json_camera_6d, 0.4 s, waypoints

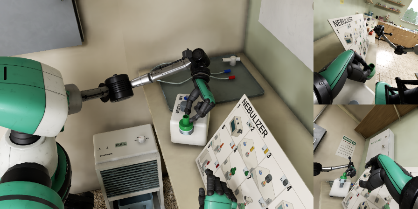R 123 198 809, -5 -41 91, 21 -89 -39, 29, tips 15 17 124, 15 77 125, 6 44 74, -10 40 66, -21 39 60. L 108 44 1045, -54 84 3, -64 -44 63, 0, tips 18 -37 123, 16 -56 124, 7 -45 62, -10 -43 56, -22 -42 51. Base. Camera 867, -7 -77 -64
{"right": {"position": [0.123, 0.198, 0.809], "rotation": [-0.976, -0.173, -0.131, 0.212, -0.894, -0.394], "gripper": 0.029, "thumb": [0.015, 0.017, 0.124], "index": [0.015, 0.077, 0.125], "middle": [0.006, 0.044, 0.074], "ring": [-0.010, 0.040, 0.066], "little": [-0.021, 0.039, 0.060]}, "left": {"position": [0.108, 0.044, 1.045], "rotation": [-0.541, -0.320, -0.778, -0.644, -0.438, 0.628], "gripper": 0.000, "thumb": [0.018, -0.037, 0.123], "index": [0.016, -0.056, 0.124], "middle": [0.007, -0.045, 0.062], "ring": [-0.010, -0.043, 0.056], "little": [-0.022, -0.042, 0.051]}, "base": [0.000, 0.000, 0.000]}

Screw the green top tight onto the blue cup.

{"right": {"position": [0.123, 0.198, 0.809], "rotation": [-0.976, -0.173, -0.132, 0.212, -0.894, -0.394], "gripper": 0.029, "thumb": [0.015, 0.016, 0.124], "index": [0.015, 0.076, 0.125], "middle": [0.006, 0.044, 0.075], "ring": [-0.010, 0.041, 0.066], "little": [-0.021, 0.039, 0.060]}, "left": {"position": [0.106, 0.046, 1.043], "rotation": [-0.581, -0.351, -0.734, -0.551, -0.494, 0.672], "gripper": 0.000, "thumb": [0.016, -0.043, 0.121], "index": [0.017, -0.049, 0.121], "middle": [0.007, -0.044, 0.066], "ring": [-0.010, -0.042, 0.059], "little": [-0.021, -0.041, 0.053]}, "base": [0.000, 0.000, 0.000]}
